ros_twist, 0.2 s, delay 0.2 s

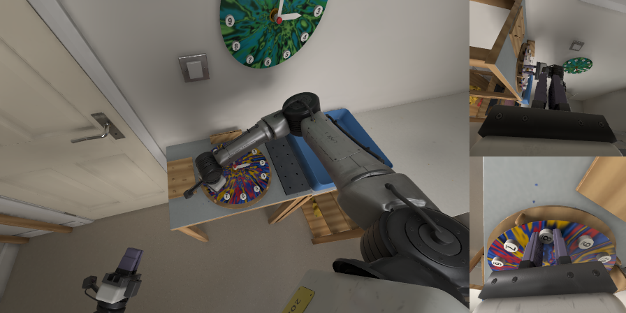R 446 -157 35, -1 1 -100, 99 13 0, 22. L 418 163 118, 57 -82 2, -1 2 100, 8. Base. Head -43 59. Camera 209 -47 693, 37 -35 -86, -69 -73 0

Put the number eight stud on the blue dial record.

right_twist: {linear: {x: 0.002, y: -0.002, z: 0.015}, angular: {x: 0.00, y: 0.00, z: 0.00}}
right_gripper: {position: 0.000}
left_twist: {linear: {x: 0.000, y: 0.000, z: 0.000}, angular: {x: 0.00, y: 0.00, z: 0.00}}
left_gripper: {position: 0.009}
cmd_vel: {linear: {x: 0.000, y: 0.000}, angular: {z: 0.00}}
head: {pan: 0.00, tilt: 0.00}
